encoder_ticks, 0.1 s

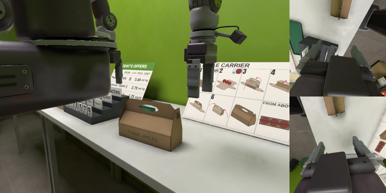R joints 11 3 52 91 0 33 -102, 394 -256 196, 1 0 -100, 100 2 1, 94. L joints -13 30 4 123 0 23 -76, 387 112 195, 0 0 -100, -100 -1 0, 94. Torso joints 832. Base. Camera -85 -437 277, 77 61 -20, 62 -79 -1
2177,2086,2636,3088,2049,2426,883,94,1898,2388,2092,3452,2048,2305,1181,94,832,0,0,2048

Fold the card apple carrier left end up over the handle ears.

done
